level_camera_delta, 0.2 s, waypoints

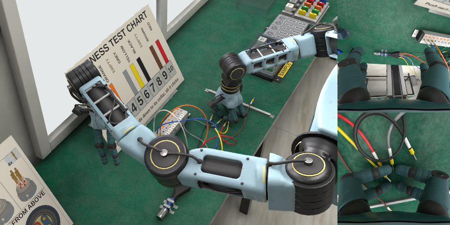R 209 1129 1128, 2 100 3, -65 0 76, 4, tips 19 -10 108, 19 10 108, -19 11 109, -19 -11 109. L -114 948 857, 33 94 -4, 33 -8 94, 112, tips 19 66 131, 19 -66 131, -19 -66 131, -19 66 131. Base. Camera 1121, 1 70 71, 100 -1 0

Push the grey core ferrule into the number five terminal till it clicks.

R500503500500500500499t500502501i500499501m500498500r500502500 L500500501500500500500 B500500500
